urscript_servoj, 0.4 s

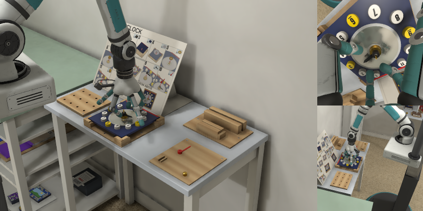R joints -8 46 118 0 16 -4, 490 62 61, 0 0 -100, 98 20 0, 45, tips 0 -35 138, 113 -36 129, 16 23 133, -17 23 133, -113 -36 129. Torso joints 787. Base. Camera -260 -1207 923, 50 71 -49, 81 -58 -1
servoj([-0.1424, 0.8055, 2.0511, 0.0005, 0.2819, -0.0619])
rq_move(182)
set_thumb([0.000, -0.035, 0.138])
set_index([0.113, -0.036, 0.129])
set_middle([0.016, 0.023, 0.133])
set_ring([-0.017, 0.023, 0.133])
set_little([-0.113, -0.036, 0.129])
set_torso([0.787])
set_base([0.000, 0.000, 0.0000])

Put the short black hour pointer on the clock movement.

servoj([-0.1357, 0.8089, 2.0459, -0.0047, 0.2863, -0.0151])
rq_move(209)
set_thumb([0.000, -0.029, 0.134])
set_index([0.112, -0.036, 0.130])
set_middle([0.012, 0.018, 0.130])
set_ring([-0.012, 0.017, 0.130])
set_little([-0.111, -0.036, 0.131])
